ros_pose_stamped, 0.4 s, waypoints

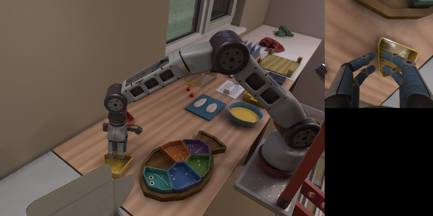R 802 413 44, 0 0 -100, -54 84 0, 17, tips 18 -17 146, 18 16 147, -18 17 146, -18 -17 147. Base. Camera 301 889 752, 45 -68 -58, -79 -60 8
pose: {position: {x: 0.8016, y: 0.4133, z: 0.0436}, orientation: {x: 0.282, y: -0.959, z: 0.002, w: 0.000}}
gripper: {position: 0.0169}
thumb: {thumb_x: 0.0182, thumb_y: -0.0168, thumb_z: 0.1463}
index: {index_x: 0.0184, index_y: 0.0161, index_z: 0.1468}
middle: {middle_x: -0.0184, middle_y: 0.0172, middle_z: 0.1463}
ring: {ring_x: -0.0184, ring_y: -0.0168, ring_z: 0.1466}
base: {forward: 0.0000, left: 0.0000, turn_left: 0.000}

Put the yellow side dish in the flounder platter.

pose: {position: {x: 0.8019, y: 0.4138, z: 0.0268}, orientation: {x: 0.282, y: -0.959, z: 0.001, w: 0.000}}
gripper: {position: 0.0023}
thumb: {thumb_x: 0.0182, thumb_y: -0.0102, thumb_z: 0.1462}
index: {index_x: 0.0184, index_y: 0.0071, index_z: 0.1468}
middle: {middle_x: -0.0184, middle_y: 0.0108, middle_z: 0.1464}
ring: {ring_x: -0.0184, ring_y: -0.0088, ring_z: 0.1467}
base: {forward: 0.0000, left: -0.0002, turn_left: 0.000}
